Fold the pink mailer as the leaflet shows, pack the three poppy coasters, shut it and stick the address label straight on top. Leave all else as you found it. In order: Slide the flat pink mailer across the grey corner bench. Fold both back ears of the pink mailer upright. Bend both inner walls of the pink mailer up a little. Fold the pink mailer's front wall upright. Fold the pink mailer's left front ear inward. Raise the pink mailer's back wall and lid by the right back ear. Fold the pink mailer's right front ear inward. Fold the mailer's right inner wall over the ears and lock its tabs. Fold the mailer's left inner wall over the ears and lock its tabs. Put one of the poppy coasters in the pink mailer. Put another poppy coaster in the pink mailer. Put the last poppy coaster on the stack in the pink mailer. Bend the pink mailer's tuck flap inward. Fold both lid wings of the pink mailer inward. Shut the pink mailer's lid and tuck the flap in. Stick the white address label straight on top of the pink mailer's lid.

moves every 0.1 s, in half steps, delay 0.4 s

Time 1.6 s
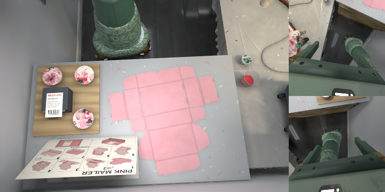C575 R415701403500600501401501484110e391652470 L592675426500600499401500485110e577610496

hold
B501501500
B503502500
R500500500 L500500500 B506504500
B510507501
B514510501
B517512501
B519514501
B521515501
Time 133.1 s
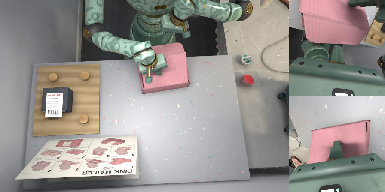C575 R521744339536593496408534480000e447722379 L524735375466591478407463491000e607715402

L504536473
L506524467
R500502500 L508512461500500500500
R499504502 L508504461e494502498
R499510504 L506508474
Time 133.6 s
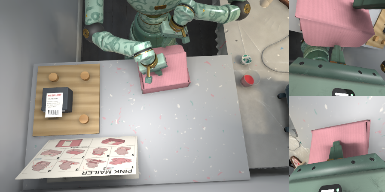C575 R521745339535593496408534480000e447722379 L524742370466591478407463490000e606720406

R500518510 L502516494
R498520512 L499520507
R500520510 L501520511
R499518507 L516504525500498497500
R501514506 L534482537499498492500
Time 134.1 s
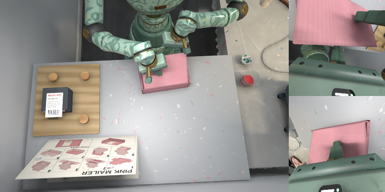C575 R520745339536593496408534480000e447722379 L526746363466591478408463490000e605720406

R501518506e504514514 L558462546501498486500
R499524507 L570452543504498485500
R499526504 L550468527503498490500
R500524503 L520488511
R500522500
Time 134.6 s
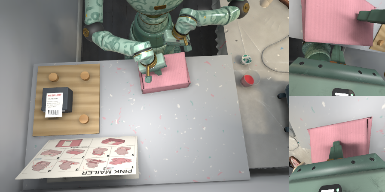C575 R520749341536593496408534480000e446725382 L530746369470593477406467489000e611719408

R500518500
hold
R500506500
hold
hold
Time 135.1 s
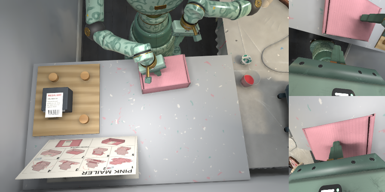C575 R520754342536593496408534480000e446728384 L539741374476595478405473488000e616714408

R486462502500500503500 L539472493501500498500
R465424503499500507500 L579446484502500494500e556448506
R431416506496502515500 L599442472505500484500e555430498
R399432512493504522500 L599450459508498473500e542422485
R379440514492506527500 L599454449511496467500e529416477
R374442514495506529500 L592458448511496467500e517422478
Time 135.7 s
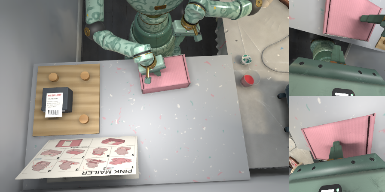C575 R519752342535594496408534480000e445727384 L542739373476595479404473488000e619712408

R375442516495506529500 L559474468506498479500
R384444515493506528500 L523490490
R424464511496504518500e449446506 L504498501500500497500
R473486504501502508500
R497498500
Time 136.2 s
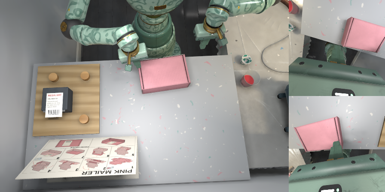C575 R490732345513598489402511482000e419704377 L569725361500599486401498485000e629690404

hold
B500500501
B500498509
B501494523
L500500500 B501490539
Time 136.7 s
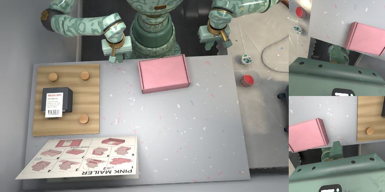C575 R477726347502599486401500484000e412697377 L571725361502599486401500485000e629690404

B502487553
B502484563
B502483568
B502483569
B502484565
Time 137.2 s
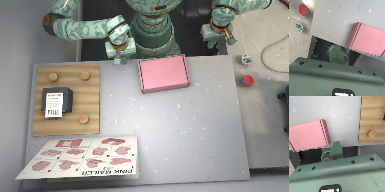C575 R484726343503599487403500476000e418697366 L576725365503599487403500477000e631690415

B502486556
B502489545
B501493530
B500497514
hold
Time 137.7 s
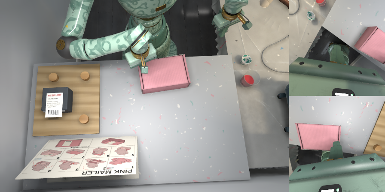C575 R505726336506599488412500453000e435697342 L589725380506599488412500453000e630690441

hold
hold
hold
hold
hold
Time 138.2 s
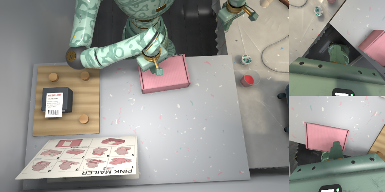C575 R512726335507599488415500447000e440697337 L592725385507599488415500447000e629690447

R450502483504486498540 L521496458500516500540
R401506464508472496500e397512543 L540494414500530500540
R377508456511466496500e381508556 L545492395500536500540
R378508457510466497500e393494558 L547490396498538499540
R382506459510466497500e403482558 L551490397498538499540
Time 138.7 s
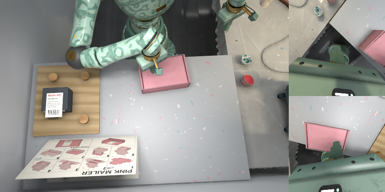C575 R508726334508599490418501443000e436697339 L594724381507599488413500451000e628690446

R382506459510466497500e418476555 L549492406498534499540
R378506457511466499500e436476549 L529496441497522498530
R378506457510466500500e452482541 L509498479
R379506460510466500500e468490531
R379506460509468502500e481498521
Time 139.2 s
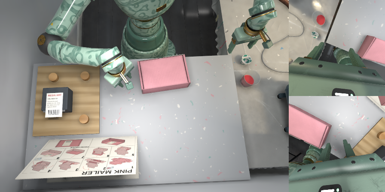C575 R476728322514599503439510421040e408695354 L607722354501599487402499482107e616693428

R377506458510468503500e484482510 L500498500500500500500
R377508458510466503500e487464500
R377506458510466503500e493454489
R377506458509466505500e502458481
R377506458509468505500e514470473
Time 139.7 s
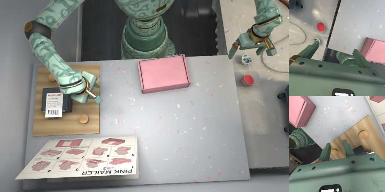C575 R444730311512598516466519408040e400692362 L608722351502599486401500485110e615693426

R378508457508470506500e531496461
R393520461508472506500e545516459
R417536467506476505500e555522454
R453550478505486504500
R483556489502494504500
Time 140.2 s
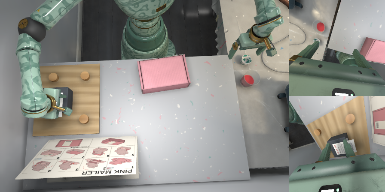C575 R414732300505596527493527404040e400684358 L608722351502599486401500485110e615693426

R497540495
R500516497
hold
hold
R498514493
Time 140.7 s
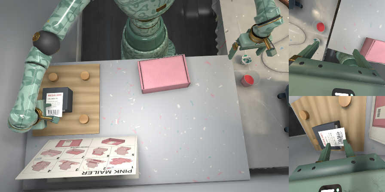C575 R399743294499595531506531405040e413690348 L608722351502599486401500485110e615693426

R496530489500502500500
R498538493 L500500500
R498538499
R499530502
R500520503
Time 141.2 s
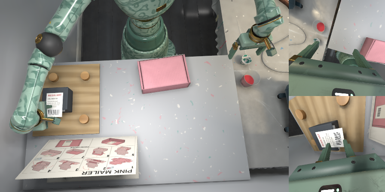C575 R399747293498595531505531405040e416691346 L608722351502599486401500485110e615693426

R499508507
R500496510
R498486512
R500482510
hold
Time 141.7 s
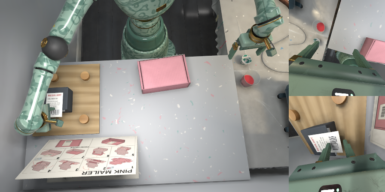C575 R399754293498595531505531405040e419692345 L608722351502599486401500485110e615693426

R499496504
hold
hold
R502498501500500500460
hold
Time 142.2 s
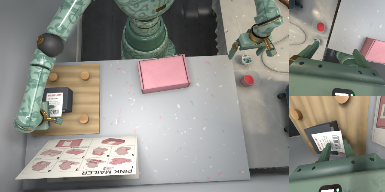C575 R398751295498595531505531405040e414693349 L608722351502599486401500485110e615693426

hold
hold
hold
hold
hold
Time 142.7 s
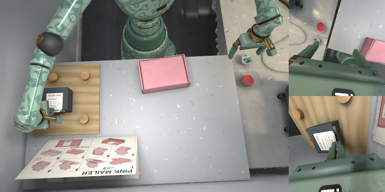C575 R398749296498595532505532405000e413693349 L608722352502599486401500486110e614693426

Re492494504
Re486484504
Re485480503
Re486480502
Re489480501
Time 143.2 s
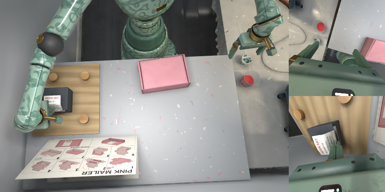C575 R399750296498595532504533406000e414693348 L608722352502599486401500485110e614693426

Re492482501
Re493480499
hold
Re496486499
hold
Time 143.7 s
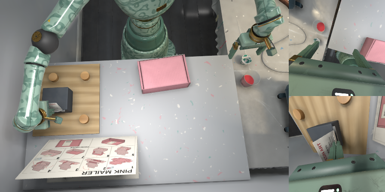C575 R399750296498595532505532405000e411686348 L608722352502599486401500485110e615693426

Re497484498
hold
R498512496e500484497
Re501482498
hold
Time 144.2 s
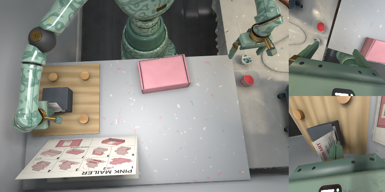C575 R399750296498595532505532405000e411683348 L608722352502599486401500485110e615693426

Re500490500
R500512497
R498500503496500499500e481480511
R498482512494500498500
R497462523491500498500
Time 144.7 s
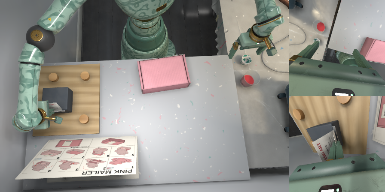C575 R399750296498595532505532405000e411679347 L608722352502599486401500485110e615693426

R497446533487500500500
R499442537484500500500
R499444537483500499500
R498442534481500498500
R499438533480500497500
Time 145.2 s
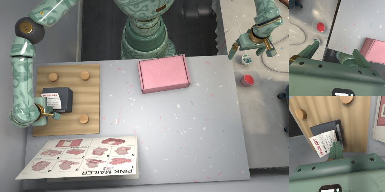C575 R398743300498597526505526404000e400672356 L608722351502599486401500485110e615693426

R512436530481492498500e467502561
R531438525483478499500
R562456521493460502500
R589482523508442506500
R605498522517432508500
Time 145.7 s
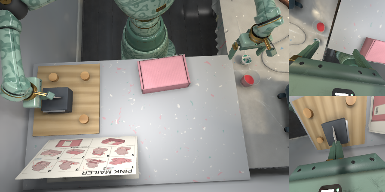C575 R399727308499600508507508401000e387669376 L608722351502599486401500485110e615693426

R608502522519430508500
R607502523518430509500
R605502522514430511500
R605502519512430514500
R605500519510432516500
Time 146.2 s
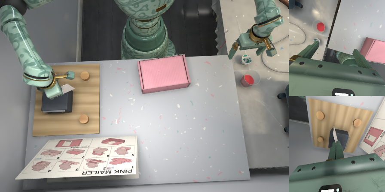C575 R422721314490599510555514418000e389668371 L608722351502599486401500485110e615693426

R603500518508432516500e564502426
R604500517506432518500
R603498515503432518500
R606500515502432517500e595490435
R608500515499432517500e600476442
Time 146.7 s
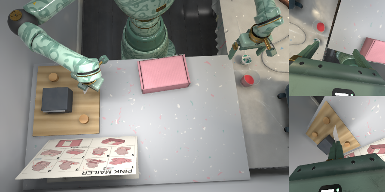C575 R447722319472596509588529463000e400669356 L608722351502599486401500485110e615693426

R610498513495432516500e609470449
R608498512493432515500e611474460
R608498512492432517500e613478470
R610498513490430515500e613486480
R612500513490432513500e608498489
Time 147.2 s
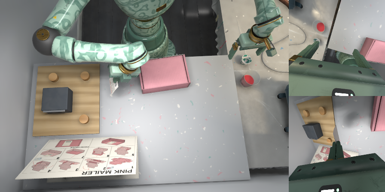C575 R479722324457589483584546528000e430665335 L608722351502599486401500485110e614693426

R615500512487432510500e598502496
R615498512484432508500e588514501
R617498514483432505500e577522505
R620500513483430505500e562540506
R621496515482430503500
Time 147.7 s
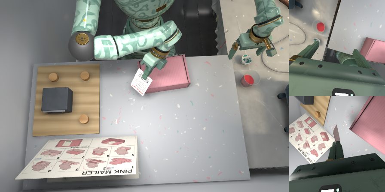C575 R509722327467579449545561566000e461661330 L608722351502599486401500485110e614693426

R617498517483432502500
R582498512487450500500
R533500503
R506498499498496499500
hold
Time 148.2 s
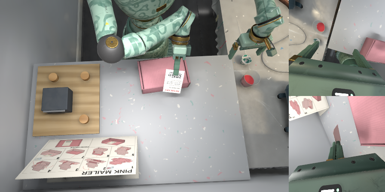C575 R541721331504569427496573569000e478673333 L608722351502599486401500485110e614693426

hold
hold
B495498501
B482493502
B468488503
B458484504
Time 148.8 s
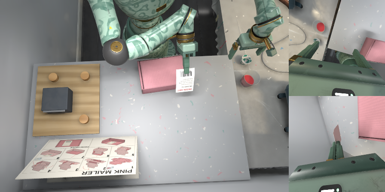C575 R546721331511567426490574566000e479676333 L608722351502599486401500485110e614693426

B455482506
R497500500 B459484505
B470488503
B485494501
hold
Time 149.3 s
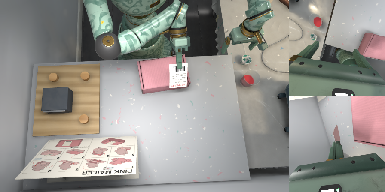C575 R536721339511567427489574566000e469677340 L598722360502599486401500485110e604693434

hold
hold
hold
hold
hold
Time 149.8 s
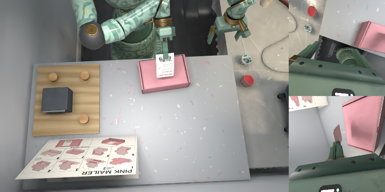C575 R525721348512567427489574566000e458677348 L587722369502599486401500484110e593693444

hold
R500526500
R499550502
R499560502
R500560503
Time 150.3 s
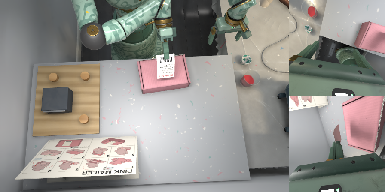C575 R526722347512567427489574566000e459677348 L588722368502599486401500484110e593693443

R500550503
R500538503
R497530508496500499500
R496530515491500498500
R495534522491500498500
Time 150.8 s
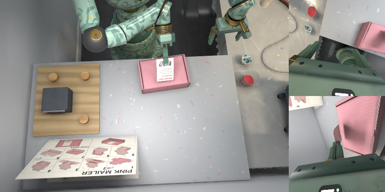C575 R526735348512567427489574566000e459686350 L588722368502599486401500484110e593693443

R496538525491500498500
R496544525491500498500
R498542519491500498500
R498528512
hold
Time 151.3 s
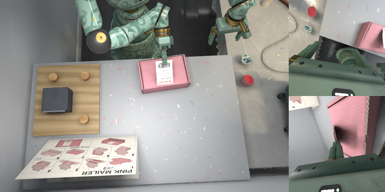C575 R525744351512563423490578562000e461693352 L588722368502599486401500484110e593693443

hold
R499498502
R499498502500500500520
hold
hold
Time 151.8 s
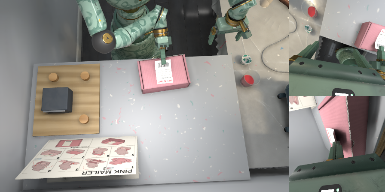C575 R525752354513559420490581558000e463698355 L588722368502599486401500484110e593693443

hold
R499498504
R498498519
R494496536
R494488546504500501500
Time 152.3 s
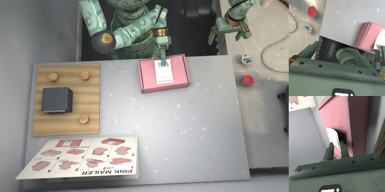C575 R524752354513559420490581558020e463698355 L588722369502599486401500484110e593693443

R492484545509504502500e520490503
R491480521518524499500e537448496
R491480498530546498500e544412489
R493478489534560496500e534410489
R493480492535562495500
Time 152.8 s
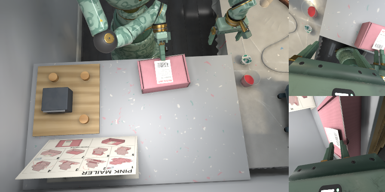C575 R523750362513561422490579560020e466699356 L588722369502599486401500484110e593693443

R495486493536560490500
R496496492532558485500
R496502492531560481500
R499506492531560481500
R503510492527558478500
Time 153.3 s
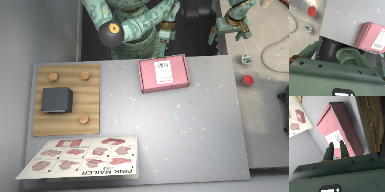C575 R522745362486578439520563575020e473683354 L588722368502599486401500484110e593693443

R505514494523556475500e461532492
R505520491519558469500e452542493
R506524489516558470500e449540493
R507526488515558468500
R509526489514554470500
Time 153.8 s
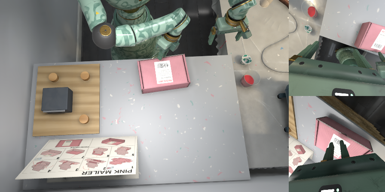C575 R522746360476594475568534565020e467683351 L588722368502599486401500484110e593693443

R506530492508534481500
R501532498
R500522503
R500506500500500500500
R500494497
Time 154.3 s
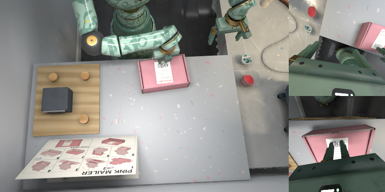C575 R524753357498600500598502518020e452694350 L588722368502599486401500484110e593693443

R502484488
R507484462
R509494441
R508508455
R502518484
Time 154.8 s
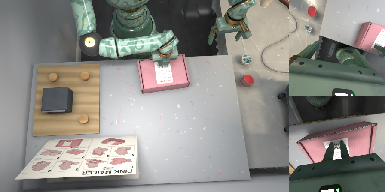C575 R524756356500600500599500516020e452695350 L588722368502599486401500484110e593693443

R498514499
R497504500
R498494499
R500482490
R506482461
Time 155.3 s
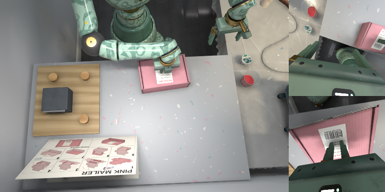C575 R526756347500600500599500516020e454695351 L588722369502599486401500484110e593693443

R509494441
R508510455
R504518482
R498512499
R499504502
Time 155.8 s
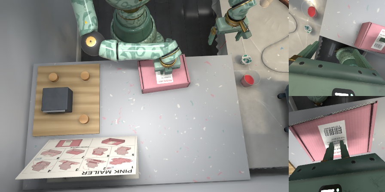C575 R527754341500600500599500516020e456693351 L588722369502599486401500484110e593693443

R500494500
R501482496
R501482496
hold
hold
